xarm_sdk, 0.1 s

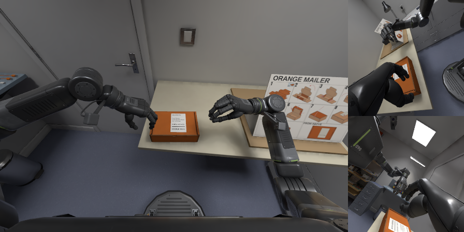R 363 -151 1085, -13 81 -57, -3 57 82, 14, tips 15 32 125, 23 61 126, 6 61 125, -10 40 66, -21 39 60. L 343 119 1061, 0 -1 -100, -18 98 -1, 42, tips 15 -18 124, 24 -75 125, 6 -75 126, -10 -40 66, -21 -39 59. Base. Camera 70 1 1447, 64 0 -77, 0 -100 0
right.set_servo_cartesian([363.3, -150.9, 1085.1, 124.9, -2.6, -172.8])
right.set_gripper_position(121)
right.move_thumb(15.4, 32.5, 124.6)
right.move_index(23.3, 61.2, 125.6)
right.move_middle(6.3, 61.2, 125.1)
right.move_ring(-9.8, 40.4, 66.3)
right.move_little(-21.4, 38.9, 59.8)
left.set_servo_cartesian([343.2, 119.1, 1061.0, -179.7, 0.2, -169.7])
left.set_gripper_position(371)
left.move_thumb(14.7, -18.3, 124.0)
left.move_index(23.9, -74.9, 125.2)
left.move_middle(6.4, -75.5, 125.5)
left.move_ring(-9.8, -39.8, 66.3)
left.move_little(-21.1, -39.2, 59.3)
base.move(0.0, 0.0, 0.0)

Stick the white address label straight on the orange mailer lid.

right.set_servo_cartesian([364.5, -151.9, 1084.5, 124.9, -2.7, -172.8])
right.set_gripper_position(126)
right.move_thumb(15.3, 32.5, 124.6)
right.move_index(23.3, 61.3, 125.6)
right.move_middle(6.3, 60.6, 125.4)
right.move_ring(-9.8, 40.6, 66.4)
right.move_little(-21.3, 39.3, 59.6)
left.set_servo_cartesian([344.6, 117.6, 1060.2, -179.9, 0.0, -169.7])
left.set_gripper_position(372)
left.move_thumb(14.8, -18.8, 124.2)
left.move_index(24.0, -74.9, 125.4)
left.move_middle(6.4, -75.6, 125.5)
left.move_ring(-9.9, -39.9, 66.0)
left.move_little(-20.9, -39.2, 59.7)
base.move(-0.1, 0.0, 0.0)
